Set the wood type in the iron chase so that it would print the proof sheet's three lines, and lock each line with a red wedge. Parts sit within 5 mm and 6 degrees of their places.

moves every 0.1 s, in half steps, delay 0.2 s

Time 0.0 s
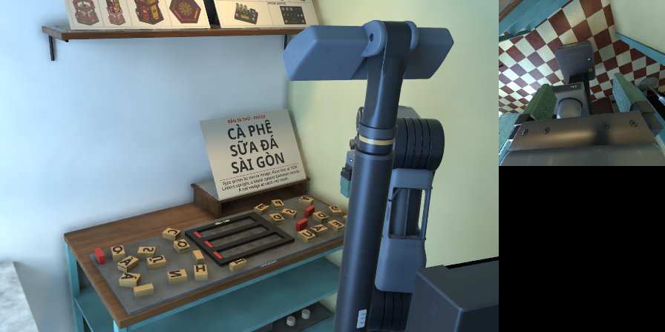C521 R580624528499600500595501530094e575563445

hold
B505500499
B516500495
B531500490
B544499486
B553499483
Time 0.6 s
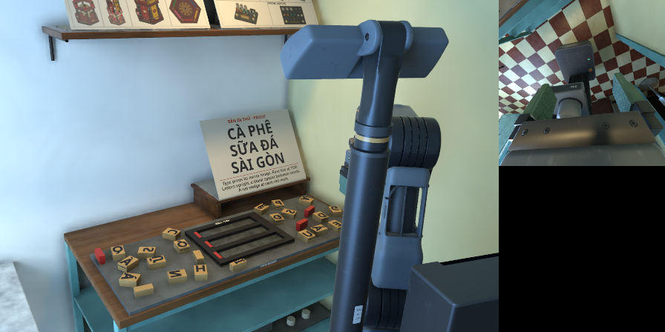C521 R580624532499600500596501530094e574563447

B555499483
B555499483
B548499485
B537500489
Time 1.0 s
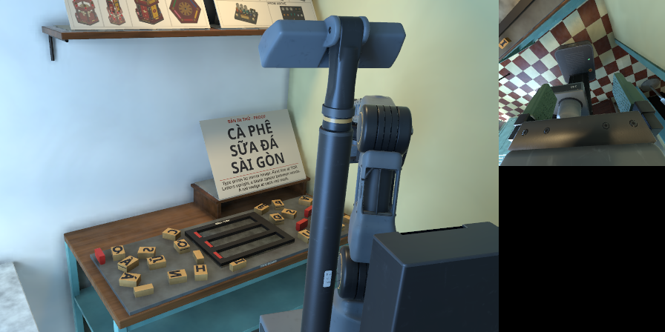C521 R579624554499600500597501525094e569563468

B524500494
B511500499
B510500512
B519500530
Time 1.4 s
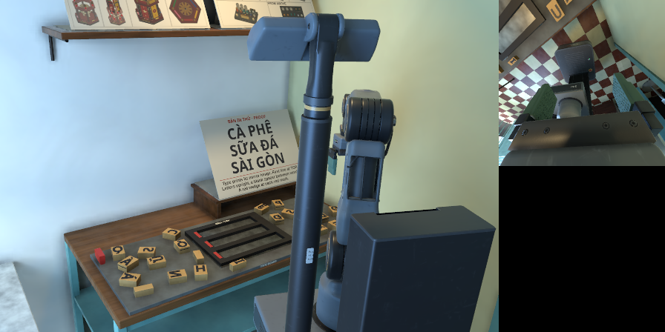C521 R579624568499600500598501522094e566563484

B531501547
R496502506 B539502559
B544503565
R497500499 B544503564
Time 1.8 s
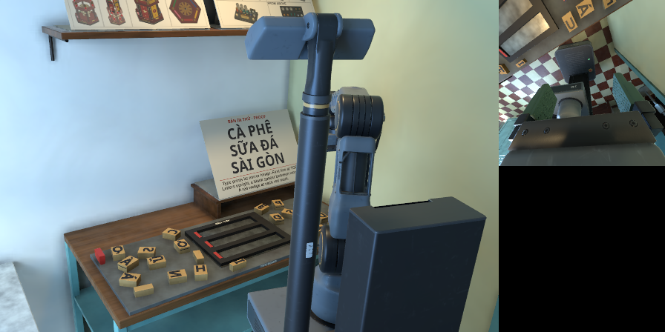C521 R562624580499600500594501534094e560563496

B539502556
B532502545
R502498499 B522501530
B510500511
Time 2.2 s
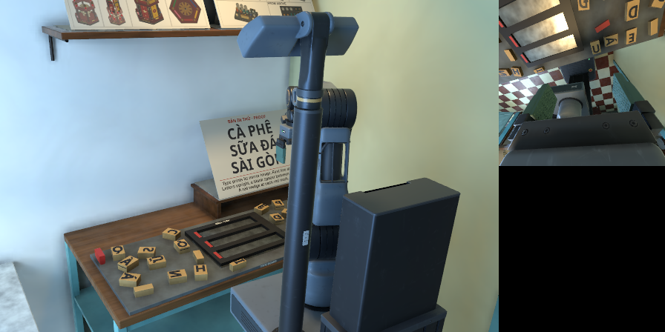C521 R538624593499600500588501548094e551563508

R506498498
hold
hold
hold
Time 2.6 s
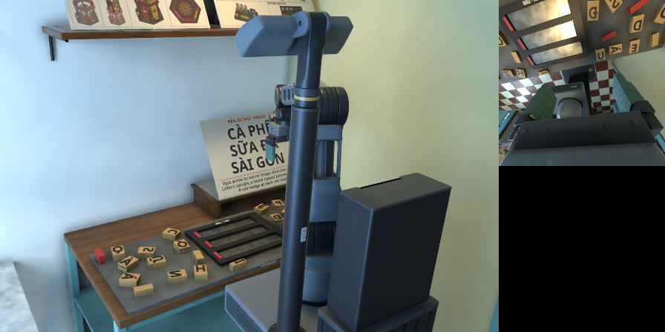C521 R533624595499600500586501552094e547563513

hold
R493504499500502500466
R480512499500506500500
R454528497500512500500
R429544495500520500500
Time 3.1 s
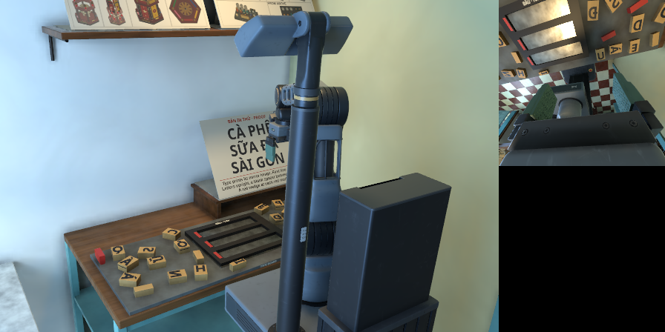C521 R531625595499600500586501550094e547563513

R409556494500526500500
R398562494500528500500
R394564494501530502500
R393566492501530502500
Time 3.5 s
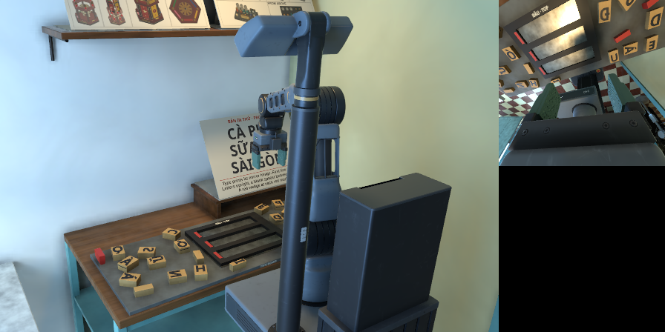C521 R515635594500600500593500536070e543564518

R393568492501530502500
R393570492501530502500
R394570494501530502500
R393570492501530502500
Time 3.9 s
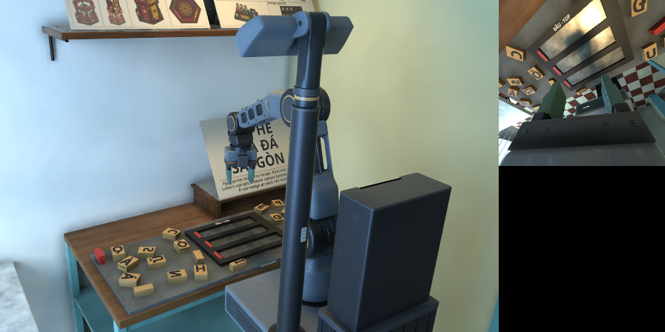C521 R492649592500600500599500514060e533567527

R394572494501530502500
R394574494501530502500
R392576495501530502500
R394576494500530500500
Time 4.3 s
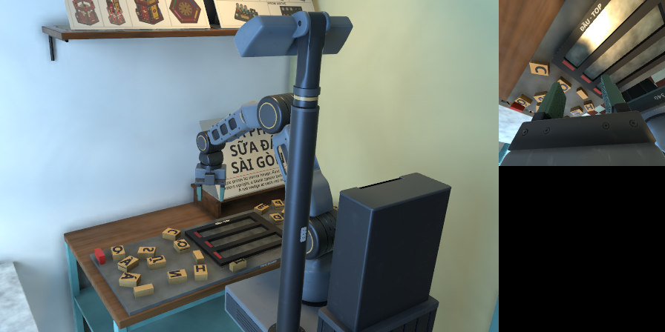C521 R472663590500600500600500494060e522573534

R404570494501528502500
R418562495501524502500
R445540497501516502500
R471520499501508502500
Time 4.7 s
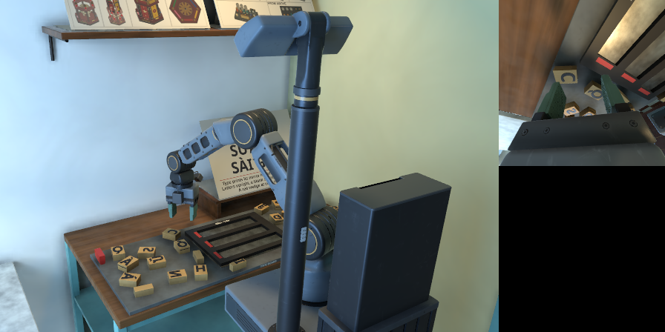C521 R447680588500600500595500470060e502590542

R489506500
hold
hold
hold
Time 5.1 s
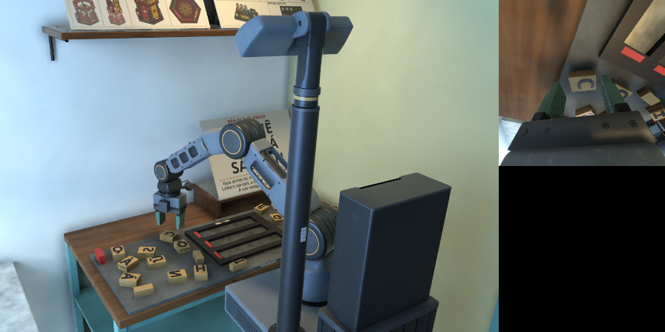C521 R442685588500600500594500465060e500593542

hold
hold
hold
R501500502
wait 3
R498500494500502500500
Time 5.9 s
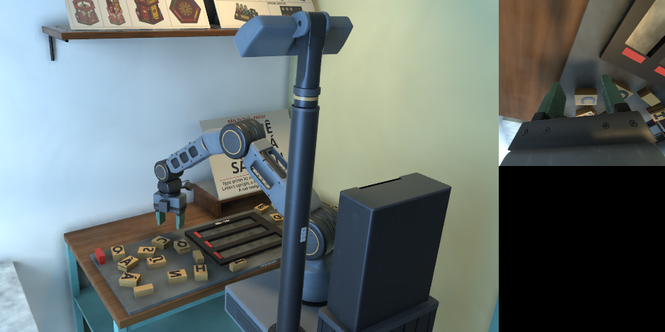C521 R442685588500600500594500465060e500593542

R494500485500506500500
R484500466500510500500
R475500450500516500500
R471504445500516500500
R476506452500516500500
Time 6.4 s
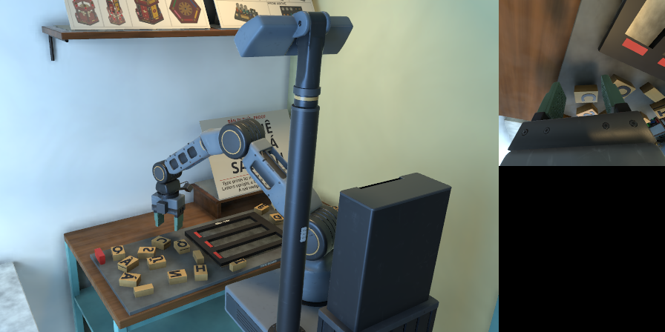C521 R440685584500600500592500461060e499592541

R485508469500510500500
R492506486500504500500
hold
R499500498
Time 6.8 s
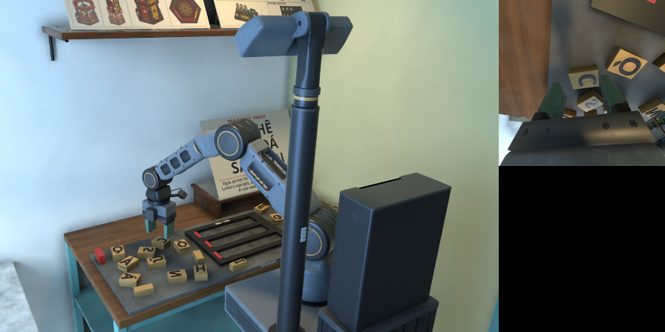C521 R435686574500600500587500451060e496592536

hold
hold
hold
R499504498
R500510494
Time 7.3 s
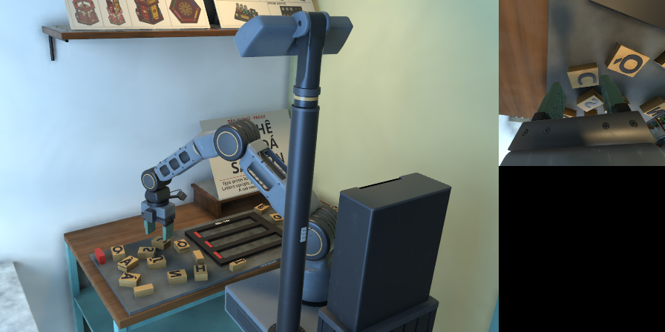C521 R435686574500600500587500451060e496592536

R499514492
R500514494
R501518497
R500522500
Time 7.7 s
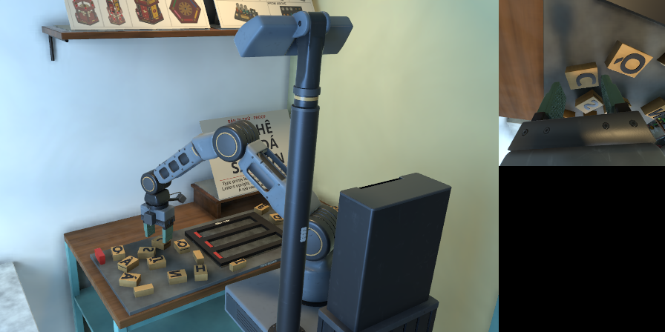C521 R434689572500600500587500451060e495593536

R500518500
R500510500500502500480
hold
hold
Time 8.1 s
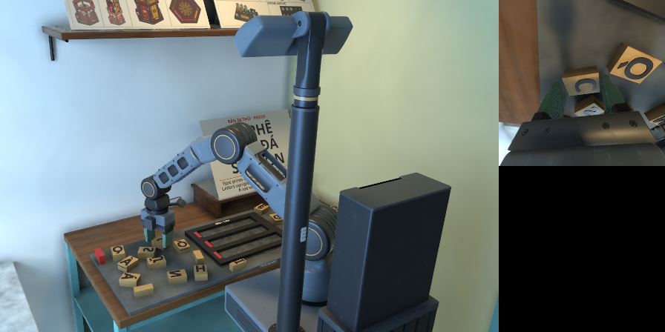C521 R435693572500600500587500450060e494594536

hold
hold
hold
hold
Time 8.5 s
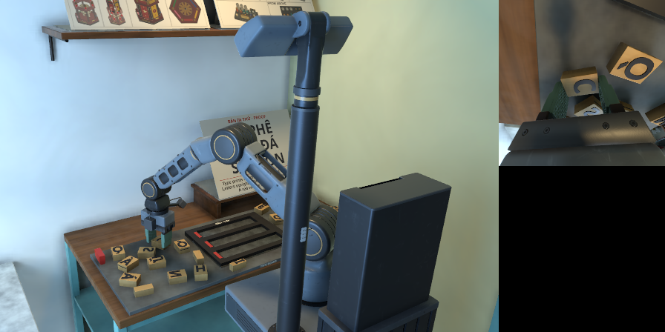C521 R434693572500600500587500450050e494594536

hold
R500498500
R500486500
R500470500
R503456501
R508452503
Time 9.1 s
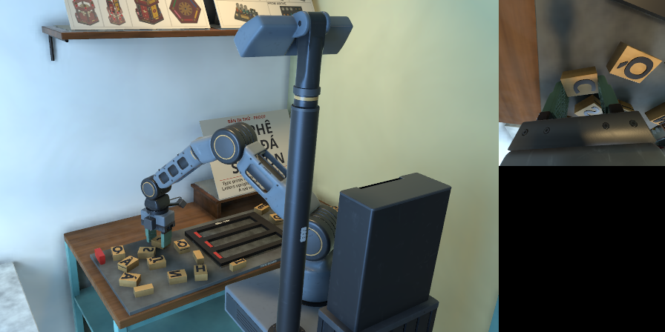C521 R434691572500600500587500450049e495593536

R526462515501504502500
R548478528501508502500
R572490544500512500500
R592492555502516499500
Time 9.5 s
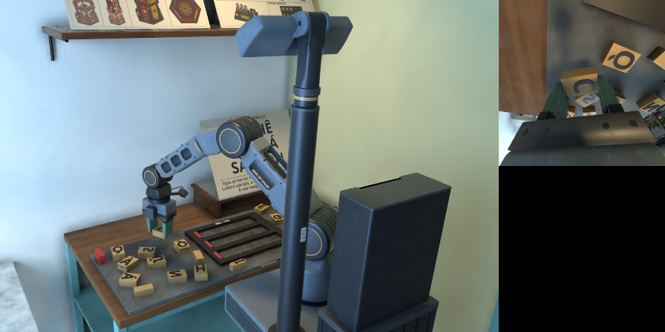C521 R438682574499600501586501448049e501587535

R600492560503518501500
R602494560503518501500
R602498560503518501500
R602500560503518501500
